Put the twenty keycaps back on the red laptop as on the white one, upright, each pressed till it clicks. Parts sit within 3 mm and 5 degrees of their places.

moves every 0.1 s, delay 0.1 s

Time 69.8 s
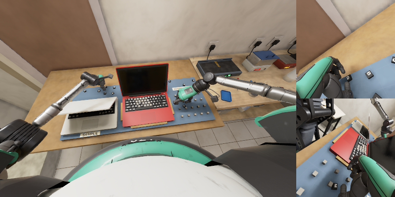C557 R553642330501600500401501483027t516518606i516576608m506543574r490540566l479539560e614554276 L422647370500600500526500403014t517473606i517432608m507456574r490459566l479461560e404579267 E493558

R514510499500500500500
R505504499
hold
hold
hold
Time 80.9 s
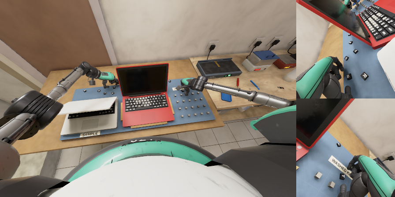C557 R564646360512599502487500599027t516517607i516577608m506544574r490540566l478539560e611560277 L437647370500600500409500458028t516483607i516424608m506456574r490460566l478461560e416569286 E493558

hold
R500500500
hold
hold
R501504503t501506500i501494500 L504506502t501494500i500506500
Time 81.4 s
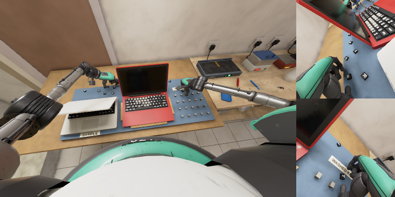C557 R564646361512599502487500599027t516517607i516577608m506544574r490540566l478539560e611560277 L437647370500600500409500458028t516483607i516424608m506456574r490460566l478461560e416569286 E493558

R502509505500499500500t501511500i501489500 L508511503500499500500t502488500i501511500
R501511504t500502499i500498499m500500499r500500499l501500499 L508512502t502490500i501509500
R501509501t499498500i500499500m499500500r500501500l501500500 L503509501t500499499i500501499m500500499r500500499l501500499
Rt500501500i500497500m500500501 Lt499506500i500502500m500500501r500500501l501500500
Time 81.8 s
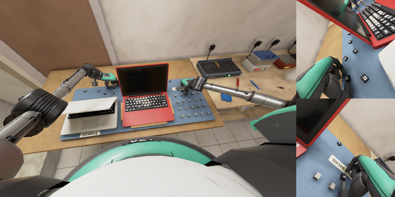C557 R564649362512599502486500599016t517525607i517569608m506544574r490540566l479539560e610562278 L439650371500600500409500458014t517474607i517433608m506456574r490460566l478461560e420569288 E493558

Rt499501501i500499500m500500501 Lt500501500i501503500r500500501
Rt500502499i501495499m500500498r500500499l500500499 Lm500500501r500500501
Rt500502499i501495499m500500497r500500497l500500497 Lt501496500i500503500
Rt500503499i501494499m500500497 Lt501495500
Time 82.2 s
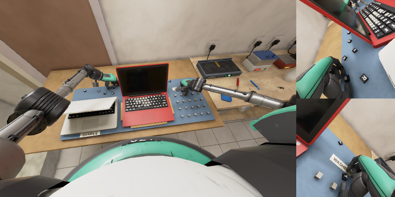C557 R564650362512599502486500599017t517524607i517568608m506544574r490541566l479539559e609562278 L439651371500600500409500458014t517475607i518435608m506457575r490460566l479461560e421569288 E493558

Rm500500497r500500497l501500497 Lt500499499i500502499m500500499r500500499
Rt500503499i500497499m500500497r500500497l501501498 Lt500497498i501504498m500500497r500500497l500500498
R500499500t500503499m500500497l501501498 Ll500500497
Rt500502500i499503501m500499504r500500504l500500502 Lt500497499m500500497r500500497l501500497
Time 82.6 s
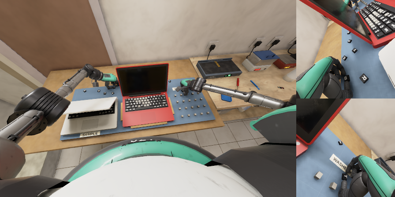C557 R564650362512599502486500599011t518527606i518563607m506544570r490540562l479539556e609562278 L439651371500600500409500458010t517472606i518437607m506457573r490460566l479461559e421569288 E493558

Rt500501501m500499504 Lt500501501i499498501m500500502r500500502l500500502
L500500500t500500502i499497502r500500502l500500502
Rm500501502l500500502
R500499500t499500501l500500502 Lr500500501l500500501
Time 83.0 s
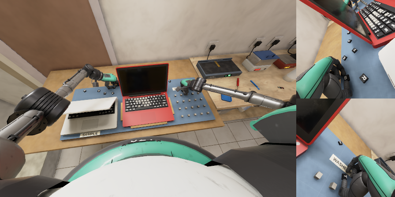C557 R564650362512599502486500599010t518529606i518565607m506543573r490540565l479539557e609562278 L439651371500600500409500458008t517470605i518438607m506457572r490460565l479461558e421569288 E493558

Lt500495500i500505500
hold
Rt500499500 Lt500495500i501505500
Lt500501499i500501499
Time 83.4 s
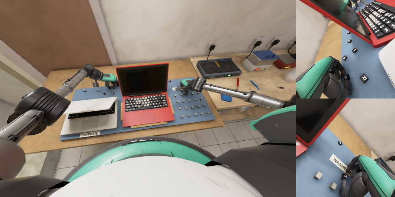C557 R564650362512599502486500599011t517529607i517566608m506543574r490540566l479539559e609562278 L439651371500600500409500458004t517467607i518439608m506457574r490460566l479461560e421569288 E493558

Lt501498498i501503498m500500499r500500498l500500499
Li501504497m500500497r500500497l501500497
Rt499500500 L500498500t501496498
L500493500t500496498m500500497r500500497l501499497
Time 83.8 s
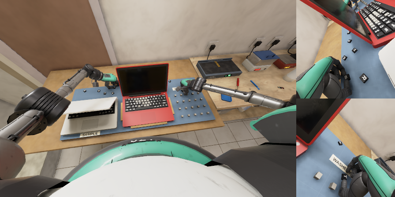C557 R564650362512599502486500599011t518528607i517566608m506543574r490540566l479539560e609562278 L439651371500600500409500458004t518468606i518440608m506457572r490460564l479461558e421569288 E493558

L499489496500498500500m500500497r500500497l501500497
L499486488500494500500m500500497
L499485480500491500500m500500497r500500497l500500498
Rt500500499 L499480472500488500500
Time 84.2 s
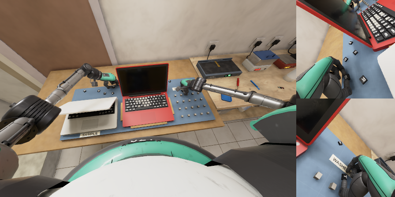C557 R564650362512599502486500599011t517528607i517566608m506543574r490540566l479539560e609562278 L439647368499600500412499453004t518467606i518440608m506457568r490460561l479461555e414571283 E493558

L500474466500486500500m500500497r500499498l500499498e452498455
L502470461500483499500e452490453
L507466456500480499500
L514465455500478499500m500499499r499499499l500499499
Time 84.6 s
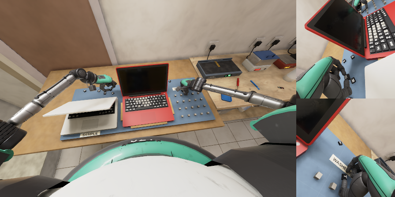C557 R564650362512599502486500599011t517528606i517566608m506543574r490540566l479539560e609562278 L438637354499600500424500435004t518467606i518440608m506457565r490459559l479460553e395572265 E493558

L526466460500477499500
L539473469500477499500
L551484481499477499500
L557496490499477500500
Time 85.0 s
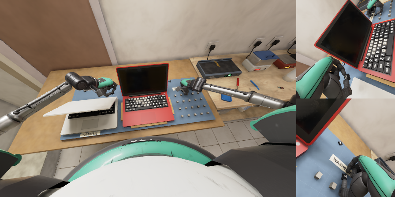C557 R564650362512599502486500599011t517528606i517566608m506543574r490540566l479539560e610562278 L449624340500600501448500415005t518467606i518440608m506456565r490459558l479459552e385567252 E493558

L558509492500477500500
Rt500500501 L556518490501478500500
L554524487501478500500
L552526486501479500500
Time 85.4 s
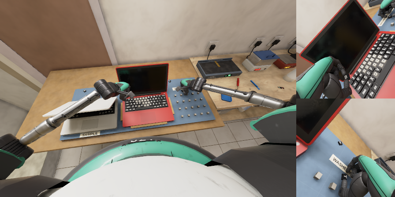C557 R564650362512599502486500599011t518528606i517566608m506543574r490540566l479539560e609562278 L472628335500600500477500403005t518467606i518440608m506456565r490459558l478459552e397580255 E493558

L549526486501480500500
L545525488500482500500
L536521490500485500500
L526515492500490501500
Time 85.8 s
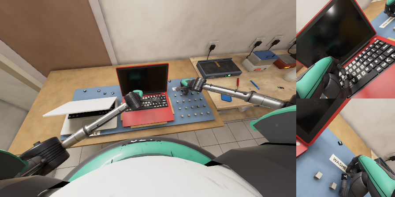C557 R564650362512599502486500599011t518528607i517566608m506543574r490540566l479539560e609562278 L491638330501600500504500400005t518467606i518440608m506456565r490459558l479459552e418593256 E493558

R500500500 L513508496501495501500
hold
Rt499500499 L499500500
hold
